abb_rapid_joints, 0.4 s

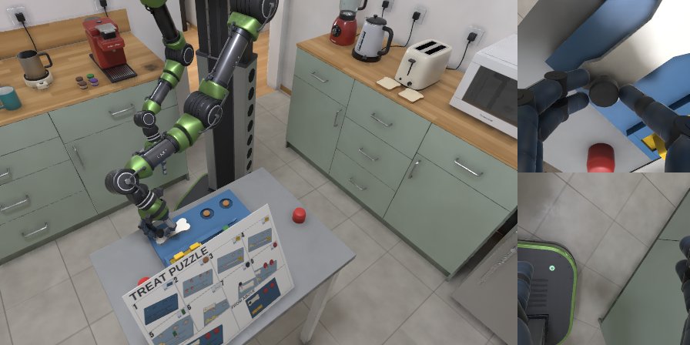R joints 1 -30 95 30 -62 55, 278 -205 720, 32 -22 -92, 21 -93 29, 126, tips 0 -75 146, 12 74 147, -12 74 147. L joints -11 38 49 -36 -105 -66, 652 174 915, 1 0 -100, -29 96 -1, 26, tips 0 22 145, 12 -21 147, -12 -20 146. Torso joints 727. Base. Camera 1088 693 1826, -65 -27 -71, -43 90 4
T_ROB_R: MoveAbsJ [0.7,-30.0,95.1,29.6,-61.9,55.5], vmax, fine, tool0;
T_ROB_R: g_MoveTo 126.1;
T_ROB_R: Set_thumb [0.0,-74.9,145.6];
T_ROB_R: Set_index [11.5,73.7,146.7];
T_ROB_R: Set_middle [-11.5,73.7,146.7];
T_ROB_L: MoveAbsJ [-10.8,37.9,49.0,-35.8,-104.5,-65.7], vmax, fine, tool0;
T_ROB_L: g_MoveTo 25.8;
T_ROB_L: Set_thumb [0.0,22.3,144.9];
T_ROB_L: Set_index [11.5,-20.9,146.5];
T_ROB_L: Set_middle [-11.5,-20.4,146.2];
Set_torso [727.2];
Set_base [0.0,0.0,0.0];

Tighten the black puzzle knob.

T_ROB_R: MoveAbsJ [0.8,-30.0,95.1,29.6,-61.9,55.4], vmax, fine, tool0;
T_ROB_R: Set_thumb [0.0,-74.8,145.6];
T_ROB_R: Set_index [11.5,73.6,146.8];
T_ROB_R: Set_middle [-11.5,73.6,146.8];
T_ROB_L: MoveAbsJ [-9.9,42.2,41.5,-30.6,-109.9,-51.6], vmax, fine, tool0;
T_ROB_L: g_MoveTo 5.4;
T_ROB_L: Set_thumb [0.0,14.3,143.7];
T_ROB_L: Set_index [11.5,-13.1,145.7];
T_ROB_L: Set_middle [-11.5,-14.1,145.3];
Set_base [0.0,-0.1,0.0];
